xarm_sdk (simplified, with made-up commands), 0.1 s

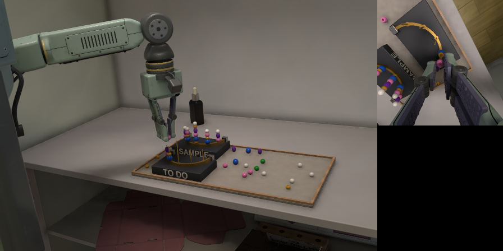R 721 -73 111, 1 0 -100, -70 71 -1, 12. Base. Camera -147 -409 431, 90 29 -32, 28 -96 -8
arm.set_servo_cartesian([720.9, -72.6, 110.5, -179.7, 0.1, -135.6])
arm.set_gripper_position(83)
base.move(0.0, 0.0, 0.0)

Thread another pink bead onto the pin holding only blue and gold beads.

arm.set_servo_cartesian([720.5, -71.0, 96.4, -179.9, 0.1, -135.5])
arm.set_gripper_position(64)
